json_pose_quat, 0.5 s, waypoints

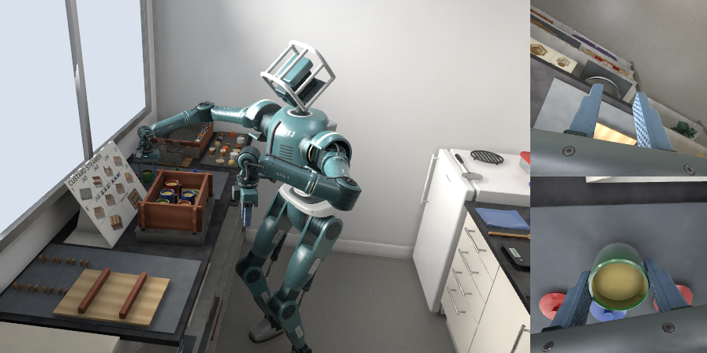R 464 -553 864, 0 0 -100, 89 -45 0, 56. L 449 302 1087, 0 0 -100, 37 93 0, 34. Base. Camera 1108 1330 1838, -52 -73 -44, -83 55 6
{"right": {"position": [0.464, -0.553, 0.864], "rotation": [0.001, 0.851, 0.525, 0.001], "gripper": 0.056}, "left": {"position": [0.449, 0.302, 1.087], "rotation": [0.002, -0.189, -0.982, 0.000], "gripper": 0.034}, "base": [0.000, 0.000, 0.000]}

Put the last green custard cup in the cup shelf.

{"right": {"position": [0.437, -0.491, 0.948], "rotation": [0.003, 0.894, 0.449, 0.001], "gripper": 0.046}, "left": {"position": [0.448, 0.302, 1.087]}}
